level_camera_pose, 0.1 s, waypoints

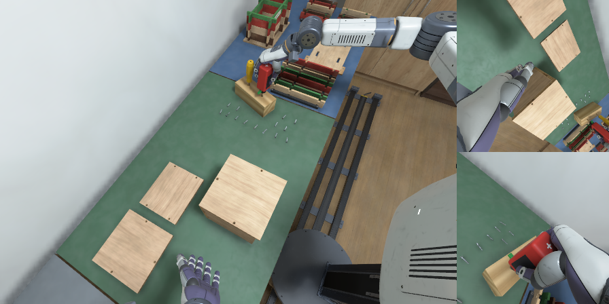R 126 610 652, -5 100 -7, -92 -2 39, 33, tips 27 24 124, 19 75 126, 4 70 125, -13 66 122, -27 68 110. L -54 506 47, 34 26 90, 39 -91 12, 31, tips 56 -103 74, 27 -145 95, 4 -154 102, -18 -145 97, -40 -123 85. Base. Camera 773, -3 88 47, 100 3 0
R531653413495600493408498539033t500500500i500500500m500500500r500500500l500500500 L487626262534526590539409512031t500500500i500500500m500500500r500500500l500500500 B500500500

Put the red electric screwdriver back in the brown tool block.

R531653413494600493408497539018t500524492i500485497m500493498 Li500501502m500501501l500499499
